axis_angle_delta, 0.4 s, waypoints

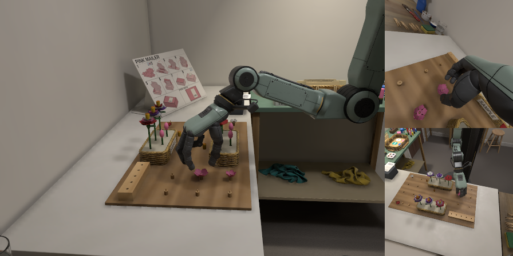R 407 429 846, 3 5 -100, 50 86 6, 44, tips 19 25 148, 31 88 150, 8 88 150, -14 48 79. Base. Camera -197 1060 1261, 67 -66 -34, -72 -70 -4

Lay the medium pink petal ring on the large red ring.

position: 0.0 0.0 -2.7; rotation: 0.46 -0.13 -0.88 0.1; gripper: 4.3; thumb: 0.0 0.0 0.0; middle: 0.0 0.0 0.0; ring: 0.0 0.0 0.0
base: 0.0 0.0 0.0
